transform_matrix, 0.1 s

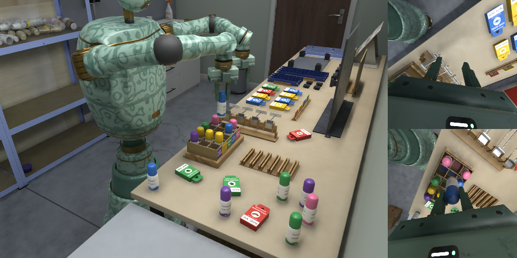R 433 63 221, -1 -1 -100, 76 65 -1, 31. L 410 359 189, 0 2 -100, 76 65 2, 50. Base. Camera 858 -1004 697, -41 78 -48, 89 45 -2
right matrix: -0.647 0.762 -0.007 0.433 0.762 0.647 -0.007 0.063 -0.001 -0.009 -1.000 0.221; gripper: 0.031
left matrix: -0.653 0.757 0.005 0.410 0.757 0.653 0.020 0.359 0.012 0.017 -1.000 0.189; gripper: 0.050
base: 0.000 0.000 0.000

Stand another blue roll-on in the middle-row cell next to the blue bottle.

right matrix: -0.647 0.762 0.000 0.428 0.762 0.647 0.004 0.060 0.003 0.002 -1.000 0.197; gripper: 0.026
left matrix: -0.653 0.757 0.005 0.410 0.757 0.653 0.020 0.359 0.013 0.017 -1.000 0.189
